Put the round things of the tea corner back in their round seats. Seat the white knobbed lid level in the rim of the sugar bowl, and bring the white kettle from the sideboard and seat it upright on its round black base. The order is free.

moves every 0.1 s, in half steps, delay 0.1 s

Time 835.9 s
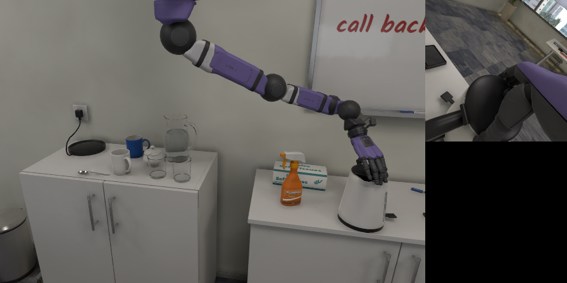C519 R638618503514599501521498402093t515481618i521608617m504607622r488611616l471598600e552548533

R498502498502474502500
R498502500502468502500
R496502502500462502500t496535504i500471506m502481502
R498502504500460504500t492535504
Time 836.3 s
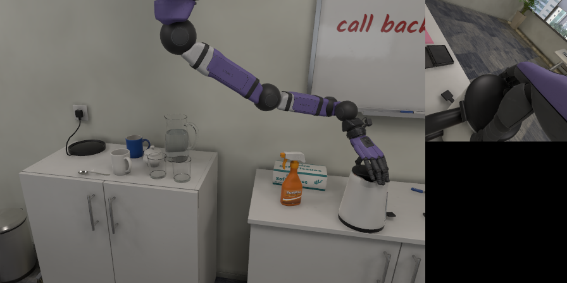C519 R637618503513599502536497407093t520483619i520609616m503607622r488611616l471598601e546558531

R496502504500460504500
R494502502500460502500t489534504i501470507
R494502502500460502500
R494502502498458504500t487534503m503480502r500498501
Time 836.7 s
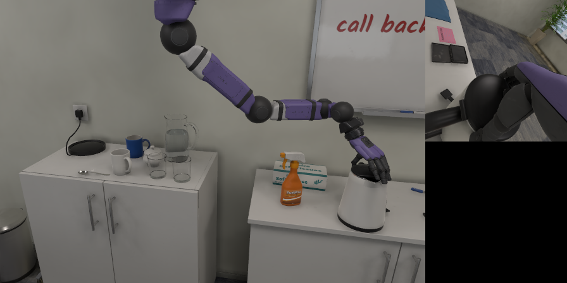C519 R637618504510599504560498420093t521483619i521610616m503607622r488610616l471598601e539568527

R494504502496458504500
R492504501496458504500
R492504501496460504500t489533503r500497501
R492504501496460502500
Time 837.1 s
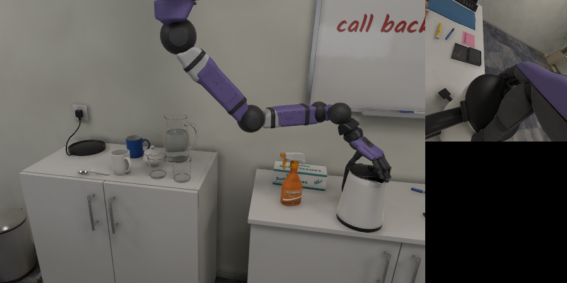C519 R636618504506600505580498440093t518483620i521610616m504608622r488611616l471598601e532575523

R492504501496458502500
R492504499496458502500t488533503i500469506
R492504499496460502500
R492504501496460502500
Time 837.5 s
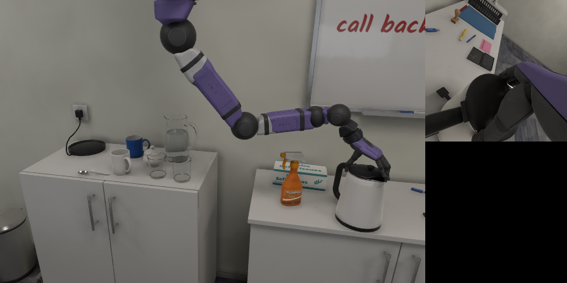C519 R635618505504600503593498464093t517483619i521610617m505608622r488610616l471598601e527580517

R490504501494458502500
R490506501494458502500
R490506501494460502500t490532503
R490506501496460502500
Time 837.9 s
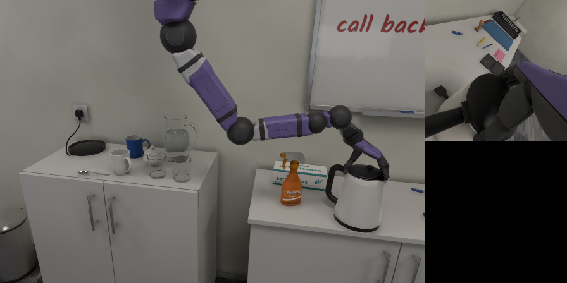C519 R633618505502600500600498490093t515483619i522609616m505608622r489610616l471598601e523582511

R490506501496458500500
R490506499496458500500
R490506501496458502500t491531503i500468506
R490506499496458500500
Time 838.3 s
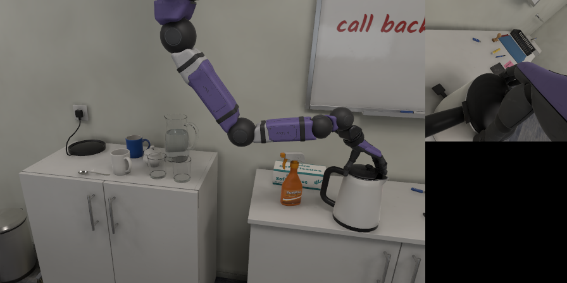C519 R632617506503600497598497518093t515483619i522609616m505608622r489610616l471598601e524581504

R490508499496458500500
R490508499496458500500
R490506499496458500500t491530503
R488506499496458500500
